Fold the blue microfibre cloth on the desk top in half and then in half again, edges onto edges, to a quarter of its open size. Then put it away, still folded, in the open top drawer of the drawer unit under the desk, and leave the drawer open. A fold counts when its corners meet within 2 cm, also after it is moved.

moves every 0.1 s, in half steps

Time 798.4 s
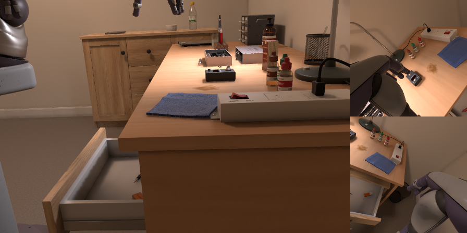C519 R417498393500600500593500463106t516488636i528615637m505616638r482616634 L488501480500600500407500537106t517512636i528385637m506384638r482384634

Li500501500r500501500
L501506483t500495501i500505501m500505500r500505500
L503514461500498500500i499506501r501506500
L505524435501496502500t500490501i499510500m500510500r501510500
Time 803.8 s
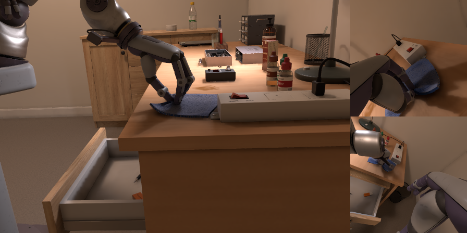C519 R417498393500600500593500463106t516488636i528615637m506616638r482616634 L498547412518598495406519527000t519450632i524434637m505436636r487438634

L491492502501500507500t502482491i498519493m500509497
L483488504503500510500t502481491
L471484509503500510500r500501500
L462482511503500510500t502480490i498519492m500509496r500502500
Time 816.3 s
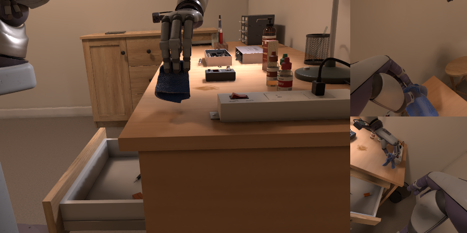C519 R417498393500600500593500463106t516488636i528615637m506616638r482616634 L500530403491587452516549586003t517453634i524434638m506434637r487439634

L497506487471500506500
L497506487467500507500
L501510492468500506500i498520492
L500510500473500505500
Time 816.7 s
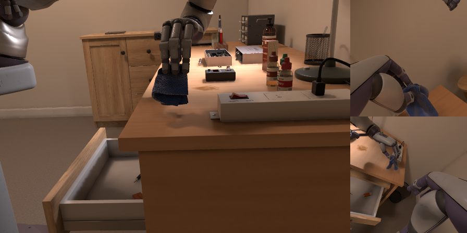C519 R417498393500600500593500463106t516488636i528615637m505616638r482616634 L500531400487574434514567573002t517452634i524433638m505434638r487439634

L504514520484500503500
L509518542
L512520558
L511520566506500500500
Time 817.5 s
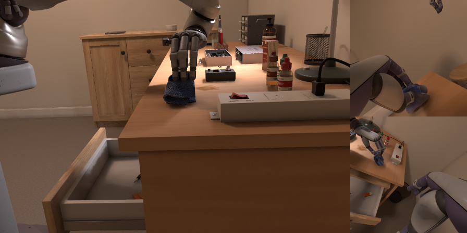C519 R417498393500600500593500463106t516488636i528615637m506616638r482616634 L504539424489580441515560579002t517452634i524434638m505434638r487439634

L509524545520502496500
L507524536516500497500m500510496
L505522525513500497500
L503518516513500497500
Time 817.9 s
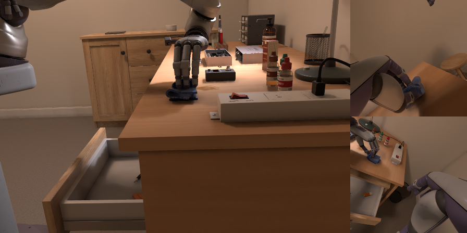C519 R417498393500600500593500463106t516488636i528615637m505616638r482616634 L505544431491587451517550585002t517453634i524434638m505434638r487439634

L501508507520500496500t502484493i499515494m500507497r500499500
L500500503526500497500t500499500i500506498m500502499r500495500
L500498503525500495500t499513502i500496500m500496500r499491500
L503500503520500496500t499511502i500498500m500498500r499494500
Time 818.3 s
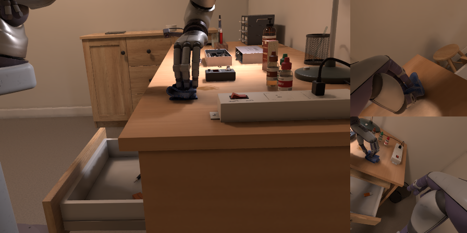C519 R417498393500600500593500463106t516488636i528615637m505616638r482616634 L506545433494594466518534592012t517460636i524432638m505432638r487433634

L501500504516500497500t500516502i501492500m500493500r499492500
L501500504513500497500t500508501i500496500m500497500r500498500
L501500504512500498500t500508500i501491500m500492500r499493500
L502502506512500498500t500501500i500495500m500495500r500497500
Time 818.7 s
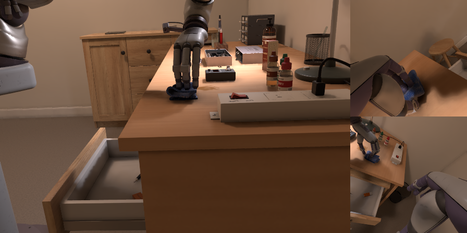C519 R417498393500600500593500463106t516488636i528615637m506616638r482616634 L506545434495597475518525595030t516472637i525425638m505425638r486426634

L501500507509500498500t500506500i501490500m500490500r499492500
L500496506509500498500t500506500i501491500m500490500r499493500
L500480500516500497500i501492500
L499466496522500495500m500495500
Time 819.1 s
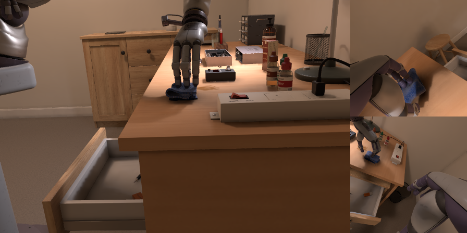C519 R417498393500600500593500463106t516488636i528615637m506616638r482616634 L506542436497599485518515597046t516477637i526415638m506414638r485419634

L499464496522498495500t500502500i500501500m500501500r500499500
L500468494520492496500t500504500i500501500m500501500r500496500
L499474493519484497500t500504500
L498478491519478497500t500505500i500498500m500499500r500496500
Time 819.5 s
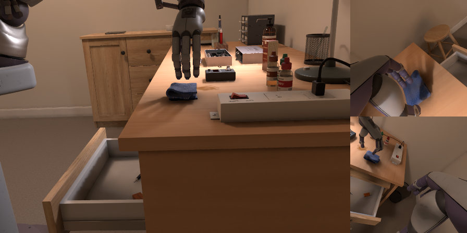C519 R417498393500600500593500463106t516488636i528615637m505616638r482616634 L506536435500600500510500599049t516481637i526415638m506415638r485415634

L498482491516472497500t500506500i500496500m500496500r500495500
L498484488513466497500t500503500i500498500m500498500r500497500
L498486488512464498500t500507500i501494500m500493500r499493500
L499490490512464498500t500502500i500498500m500498500r500498500
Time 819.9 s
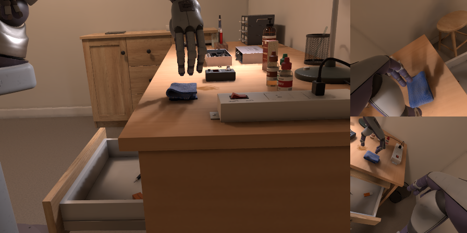C519 R417498393500600500593500463106t516488636i528615637m505616638r482616634 L506533433500599510485490598060t516487637i526411638m506410638r485409634

L499492490510466499500t500507500i501493500m500493500r499493500
L498492488508464501500t501502500i500498500m500498500r500499500
L501492492507462499500t501507500i501493500m500493500r499494500
L499494493507464499500t500502500i500498500m500499500r500499500
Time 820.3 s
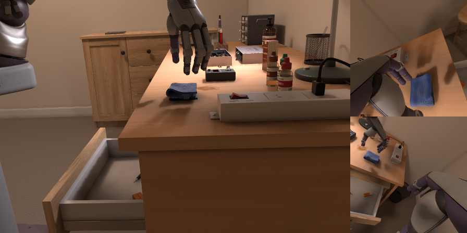C519 R417498393500600500593500463106t516488636i528615637m505616638r482616634 L506531432496599516459484590071t517492637i526405638m505405638r484405634

L498496491506464500500t500507500i501494500m500494500r499493500
L499496490506462500500t500502500i500498500m500498500r500498500
L501496492504462499500t500507500i501493500m500493500r499493500
L501496492503464497500m500494500r499494500
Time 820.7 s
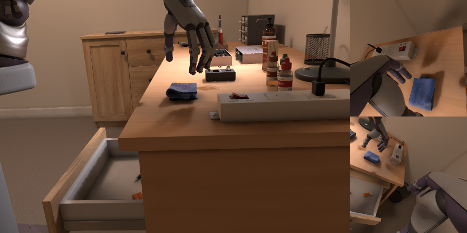C519 R417498393500600500593500463106t516488636i528615637m506616638r482616634 L505530430491598518436481574082t516498637i527400638m505400638r484399634

L501498492502464499500
L499500490500462497500t500502500r500498500
L499500493498462494500
L499500493497464490500
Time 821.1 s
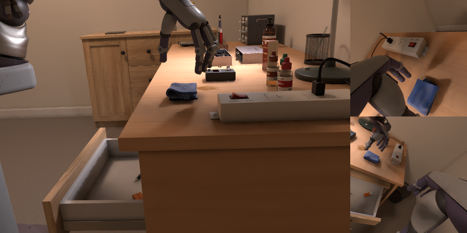C519 R417498393500600500593500463106t516488636i528615637m506616638r482616634 L505530428490598515417483554088t516501637i527397638m506396638r483396634

L500502494495464488500
L499502493494466487500
L498502494494466484500
L496504493496468483500
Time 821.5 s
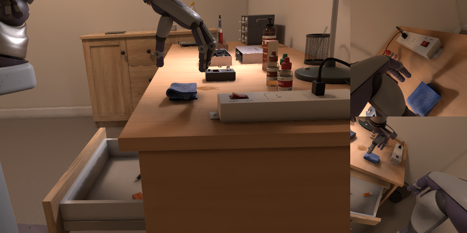C519 R417498393500600500593500463106t516488636i528615637m505616638r482616634 L504531426497599510405494531088t516501637i527397638m506396638r483396634

L498504491496474485500
L499504493495480488500
L499502498499488493500
L500500500
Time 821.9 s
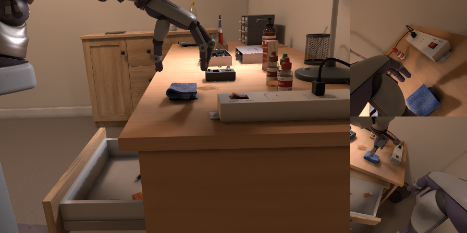C519 R417498393500600500593500463106t516488636i528615637m505616638r482616634 L504531425503600508402502519088t516501637i527397638m505396638r483396634

L500500500500500500500
hold
hold
L502498499501508504500t500497500i500503500m500503500r500502500
L500498497501518507500t500495500m500502500r501507500
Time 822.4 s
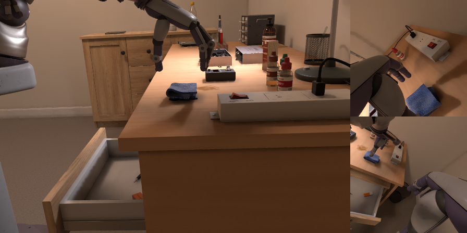C519 R417498393500600500593500463106t516488636i528615637m506616638r482616634 L504531425502600509402500521087t516500637i527398638m505396638r483396634

L500496497501526510500t501484501i499510501m500505500
L500496494503532513500t500497500i500504500m500504500r500502500
L499496493503534513500t500497500i500505500m500509500r500504500
L499498493502534512500t499497499i500505499m500512500r501507500
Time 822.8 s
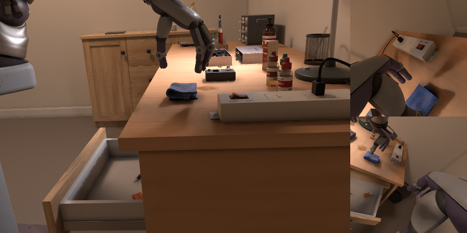C519 R417498393500600500593500463106t516488636i528615637m506616638r482616634 L504530424496599510410492543073t517492637i527404638m505403638r484402634

L500498494503534510500t500491500i499510500m500512500r501511500
L499500496505536509500t500490500i499512500m500511500r501511500
L498500494504536507500t500491500i500505500m500505500r500505500
L498500494502536506500t500498500i500505500m500505500r500505500
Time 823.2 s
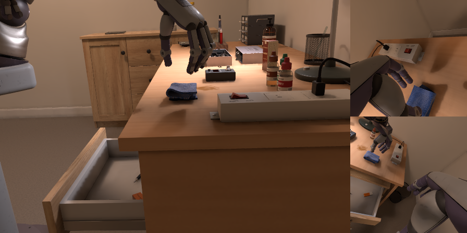C519 R417498393500600500593500463106t516488636i528615637m505616638r482616634 L504530423492599514425485565050t517482637i525416638m505416638r485414634

L496500493502536506500t500497500i500504500r500505500
L495500494501538504500t500497500
L495500494500538503500t500492499i500504500m500502500
L496502495500536503500t500499500i500501500m500501500
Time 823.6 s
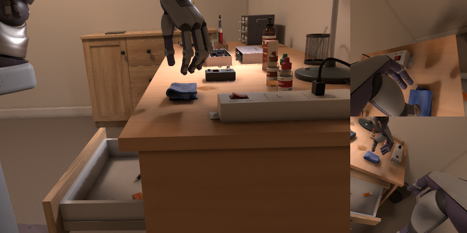C519 R417498393500600500593500463106t516488636i528615637m506616638r482616634 L503530422494598516446483583042t517478637i525420638m506419638r485418634

L498502494498538501500t500499500i500499500
L498502494497538500500t500502500m500499500
L496504495496538501500i500499500
L496504495497536503500
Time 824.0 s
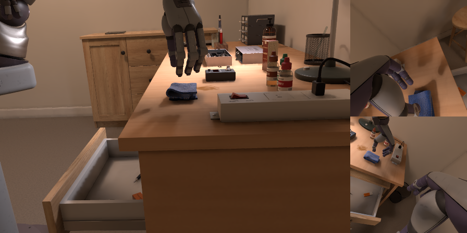C519 R417498393500600500593500463106t516488636i528615637m505616638r482616634 L503531420498599516472485595042t517478637i525419638m505419638r486419634

L499504496496536501500
L499506496494538502500
L497506497494536502500
L497508497494534502500
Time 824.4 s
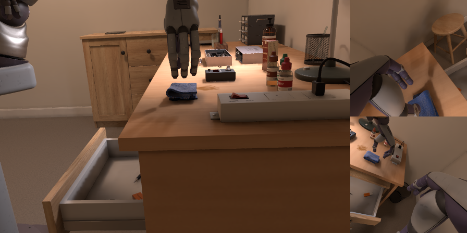C519 R417498393500600500593500463106t516488636i528615637m506616638r482616634 L503532419501599512499488599043t517478637i525419638m506419638r486419634

L499510498491532502500
L500516497490526503500
L500530500488516505500
L500542503487506503500
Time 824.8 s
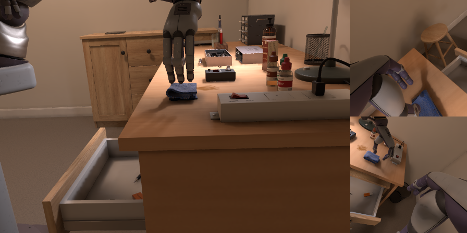C519 R417498393500600500593500463106t516488636i528615637m505616638r482616634 L502536418501600504518496598043t517478637i525419638m506419638r486419634

L500546503
L500542500496500501500
L500528500
L501512502t500497500i500503500m500503500r500503500
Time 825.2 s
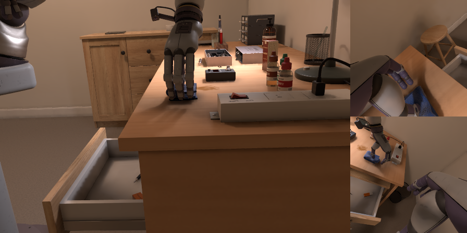C519 R417498393500600500593500463106t516488636i528615637m505616638r482616634 L502544418500600500519500598043t517478637i525419638m506419638r486419634

L501504502t500496500m500501500r501506500
L501502504t501487498i499507499m500504499
Lt500496500i500503500m500504500r500503500
L500502503t500495499i500503499m500502499r500503500
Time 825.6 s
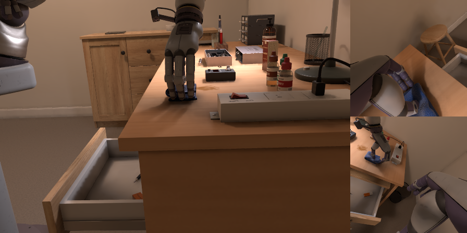C519 R417498393500600500593500463106t516488636i528615637m505616638r482616634 L503544419500600500519500598030t517470636i525425638m506423637r486424634

L501502504t501487497i499508498m500505499r500504500
L502500506t502475492i499516496m500508498
L501500504t503473490i499517495m500510497r500503500
L500500503t502480492i499513496m500509498r500504500
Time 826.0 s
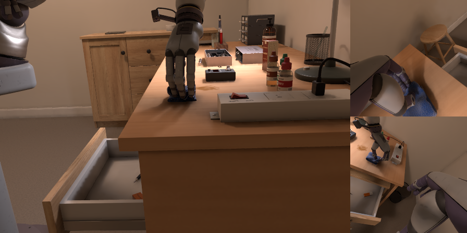C519 R417498393500600500593500463106t516488636i528615637m505616638r482616634 L503544420500600500519500598005t518454631i524435635m506430636r486428634

L501500504i499511496m500507498r500504500
L501500504t502485494i499512496r500504500
L501500504t502484494i499514496m500507498r500504500
L500500506m500508498
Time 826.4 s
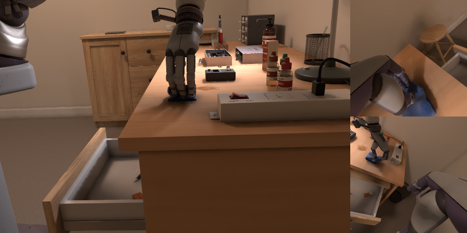C519 R417498393500600500593500463106t516488636i528615637m506616638r482616634 L503544421500600500519500598003t518453632i524435636m505432636r487433634

L500500506t502483493i499515495m500509498r500503500
L501500504t502481492i499516494m500509497r500503500
L502502506i499517494m500510497
Lt502480491m500510496r500502500
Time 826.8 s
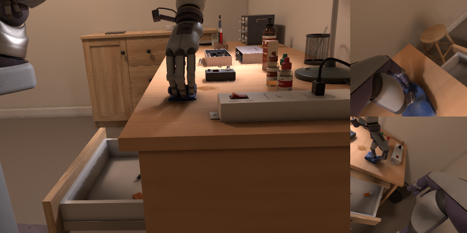C519 R417498393500600500593500463106t516488636i528615637m506616638r482616634 L503544422500600500519500598002t518453633i524435637m506433637r487437634

L500498503i499518493m500511496r500502500
L500496500t502479490r500502500
L500490500i498518493
L500484500t502479490i498519493m500508497r500502500
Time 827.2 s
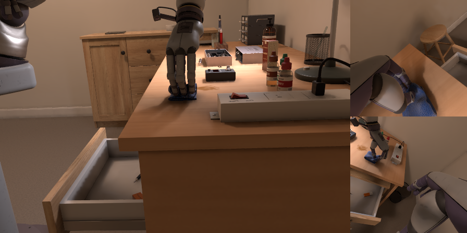C519 R417498393500600500593500463106t516488636i528615637m505616638r482616634 L503543422500600500519500598000t518452633i524436637m505438637r487439634

L500478500t502478490
L500476500i498520492
L500484500t502477489m500508496r500502500
Lt502477489i498521492
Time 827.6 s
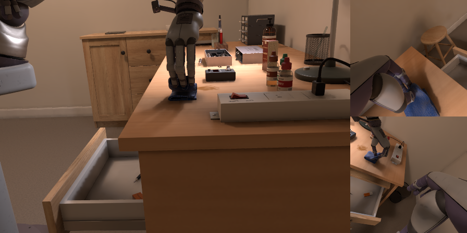C519 R417498393500600500593500463106t516488636i528615637m506616638r482616634 L503539422500600500519500598000t518452634i524436638m505438637r488441634

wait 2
Lt502476489i498521491m500509496
L501498502r500501500
L503488513496500501500i498522491
L505476527491500502500t502475488
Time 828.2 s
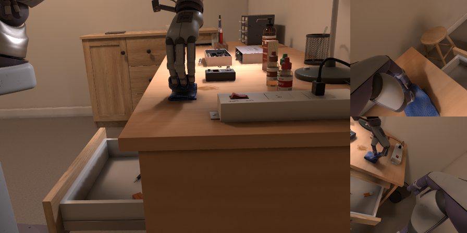C519 R417498393500600500593500463106t516488636i528615637m505616638r482616634 L503538423500600499519501598000t518452634i524436639m506438637r488443634

L508472540486500502500
L510480549481500503500m500510496r500501500
L513496559480500504500i498523490m500510495
L513512562478500505500
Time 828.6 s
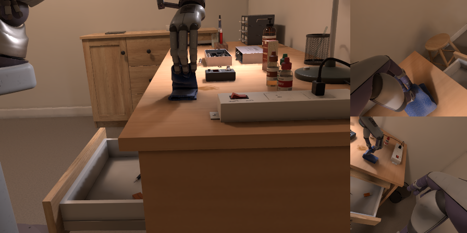C519 R417498393500600500593500463106t516488636i528615637m506616638r482616634 L505534433498599486519514597000t518452634i524435639m505439638r488444634

L512520561477500507500m500510495
L511524553478500505500
L509528545480500504500
L507526539483500504500
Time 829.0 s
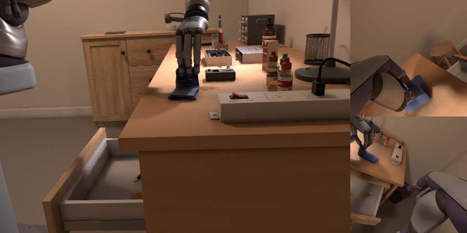C519 R417498393500600500593500463106t516488636i528615637m505616638r482616634 L508538444495595470518531593000t518452634i524435639m505439638r488444634

L506528535485500504500
L506526526488500502500
L503524519491500502500
L501516510494500502500
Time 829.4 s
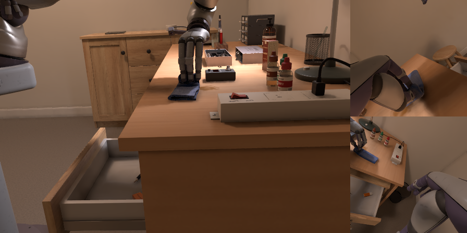C519 R417498393500600500593500463106t516488636i528615637m505616638r482616634 L508544450493592461517540590000t518451634i524435639m505438638r488444634

L501510507t501483493i498519493m500508496r500499500
L501502504t499498500i499508497m500502499r499494500
L503500503t498510503i500500499m500496500r499490500
L501500504t498510503i500501499m500498500r499493500
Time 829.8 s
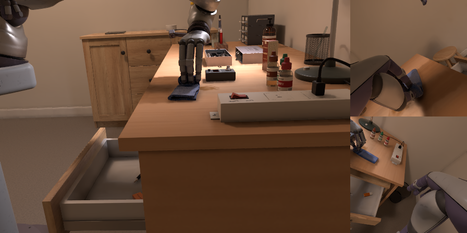C519 R417498393500600500593500463106t516488636i528615637m505616638r482616634 L509545451492591460517541590001t518453635i524435639m506437638r487438634

L501502504t498516502i500496499m500493499r499492500
L501500504t499509501i500499500m500498500r500498500
L501500504t500508500i501494500m500494500r499494500
L501500504t500501500i500498500m500499500r500498500
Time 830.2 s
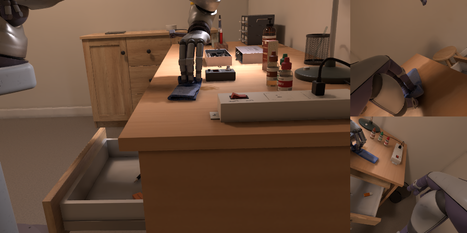C519 R417498393500600500593500463106t516488636i528615637m505616638r482616634 L509545452492591460517541590019t516467637i524433638m505432638r487432634

L501500504t500504500i501493500m500493500r499493500
L501500504t500501500i500498500m500498500r500498500
L501500504t500507500i501493500m500493500r499493500
L500500506502500499500t501503500i500499500m500499500r500499500
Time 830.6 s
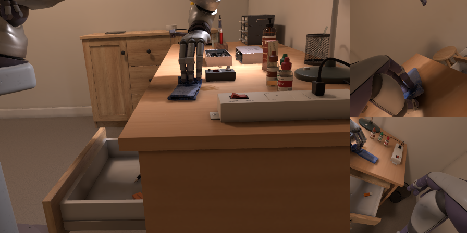C519 R417498393500600500593500463106t516488636i528615637m505616638r482616634 L509545453492591460517541590026t516469637i524427638m506427638r486426634

L501488504509500498500t501509500i501494500m500494500r499494500
L500474503517500496500t500505500i500499500m500499500r500499499
L499464498527500495500t500507500i501493500m500493500r499494499
L499464493532500494500t500501500i500498500m500498500r500498500
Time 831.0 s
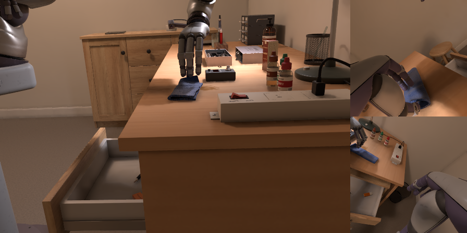C519 R417498393500600500593500463106t516488636i528615637m506616638r482616634 L509540454494596472518529594038t517476637i525422638m506422638r486422634

L499468477536500493500t500505500i501493500m500493500r499493500
L496476464535500494500t500501500i500499500m500498500r500498500
L495482457527500495500t500506500i501494500m500494500r499494500
L497488463519500495500
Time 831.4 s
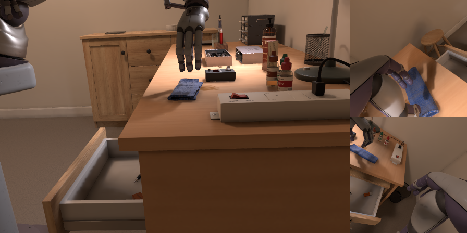C519 R417498393500600499593500463106t516488636i528615637m506616638r482616634 L509535449499600495518505598046t517480637i525417638m505417638r485417634

L498496479510500497500
hold
L500500500
hold
L499502496
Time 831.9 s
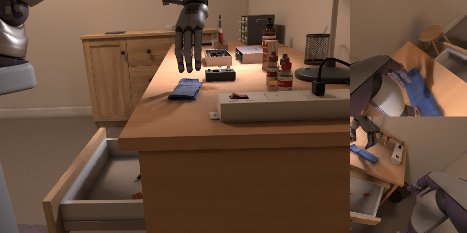C519 R417498393500600500593500463106t516488636i528615637m505616638r482616634 L509534446500600500518500598054t516484637i526414638m505413638r485413634

L496510483498502501500
L493522467496502501500
L491528461496502501500
L490528464496502501500
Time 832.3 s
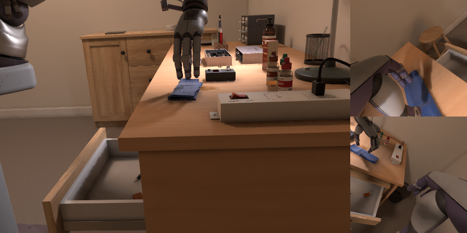C519 R417498393500600500593500463106t516488636i528615637m506616638r482616634 L507538440499600498520502598054t516484637i526414638m505413638r485413634

L493528477
L498526491
L499522498
L500522500
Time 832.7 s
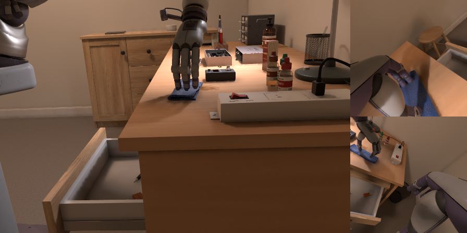C519 R417498393500600500593500463106t516488636i528615637m506616638r482616634 L506544437499600497520503598054t516484637i526414638m506413638r485413634

L500518500
L500512500t500497500i500503500m500503500r500502500
L500510497t500492499m500502499r501506500
L499508496t501485498i499507499m500504499
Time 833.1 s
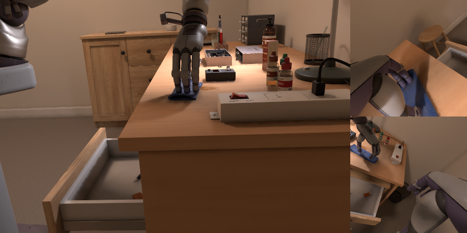C519 R417498393500600500593500463106t516488636i528615637m505616638r482616634 L506546437499600497520503598051t517483637i526415638m506415638r485415634

L498508494t502474495i499513498m500506498
L498508494t503467491i499518496m500510498r500503500
L498506494t502473492i499517496m500510498r500504500
L498504494t501483495i499513497m500510499r501506500
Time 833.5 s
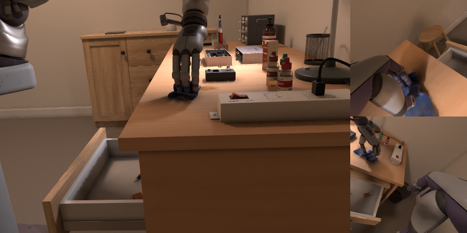C519 R417498393500600500593500463106t516488636i528615637m506616638r482616634 L506547435499600497520503598010t519453630i524430636m506424635r486421634

L498504494t500491498r501507500
L498502494i499510498m500506500r501506500
L498504494t500493498i499509498m500505500r500506500
L498504494t500498500i500506499m500503500r500505500
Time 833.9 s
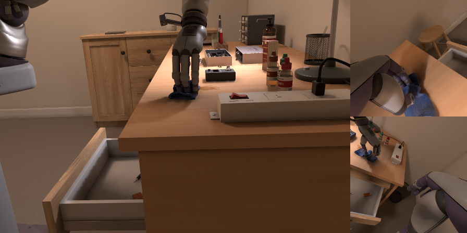C519 R417498393500600500593500463106t516488636i528615637m506616638r482616634 L506546434499600496520504598006t518454632i524432636m505430636r486429634

L498504494t500501501i500503500m500502501r500504500
Lt499503502i500501500m500500501
Lt499504502i500500501r500502500
Lt499505502i500499501m500499501r500502500
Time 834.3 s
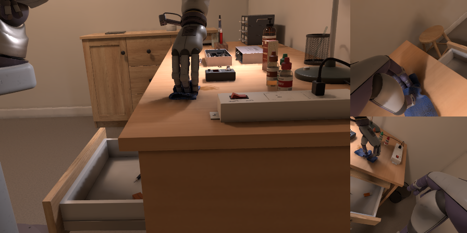C519 R417498393500600500593500463106t516488636i528615637m506616638r482616634 L506546433499600496520504598009t518457634i524433637m506432636r487433634

Lr500502500
Lt499504501r500502500
Lt499504501
hold
Lt499504501i500498500m500499501r500499500
L499506498t499503502i500501501m500501501
Lt500497499i500502499m500500501r500501500
L499506498t501484495i499509497m500504499
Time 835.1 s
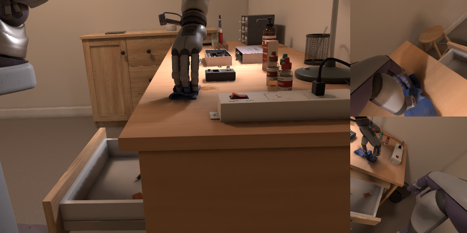C519 R417498393500600500593500463106t516488636i528615637m505616638r482616634 L506546433499600496520504598011t517460636i524434637m505433637r487434634

Lt503472488i499516494m500508497r500503500
L499506498t503473488i499516494m500508496
hold
Li499516494m500508497
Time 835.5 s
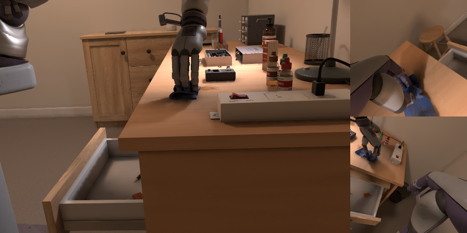C519 R417498393500600500593500463106t516488636i528615637m505616638r482616634 L506546433499600496520504598002t517454634i524436637m505435636r487437634

L500502500t503476489r500501500
L500500500
L500494500t503475488i499517494m500508497r500502500
L499482498497500500500
